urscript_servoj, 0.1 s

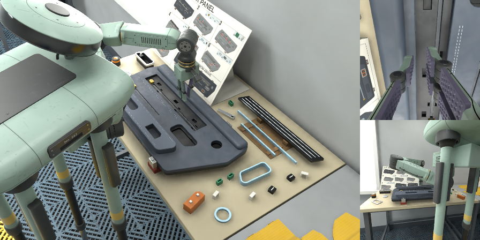R joints -58 109 77 121 67 91 43, 611 -46 934, -1 0 -100, -94 33 1, 18. Torso joints 618. Base. Camera -319 -746 1903, 57 45 -69, 62 -79 0
servoj([-1.0111, 1.9002, 1.3438, 2.1168, 1.1678, 1.5892, 0.7577])
rq_move(216)
set_torso([0.618])
set_base([0.000, 0.000, 0.0000])

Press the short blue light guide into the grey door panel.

servoj([-0.8351, 1.9128, 1.3750, 2.0528, 1.1747, 1.5741, 0.6516])
